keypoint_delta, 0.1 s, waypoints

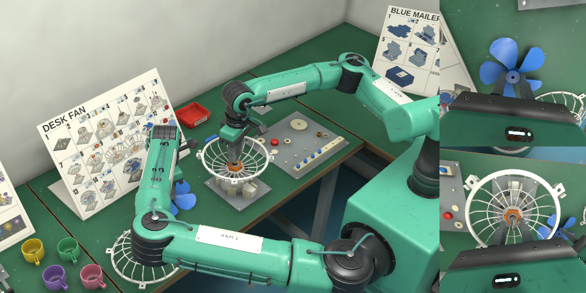R 60 1043 1169, 0 100 0, -54 0 -84, 30. L -133 1133 1102, 0 100 1, 46 1 -89, 29. Base. Camera 1168, 1 65 76, 100 -1 0

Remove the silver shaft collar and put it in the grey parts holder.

R499508499502501501502501501 L499500499488499526515500474 B500499500
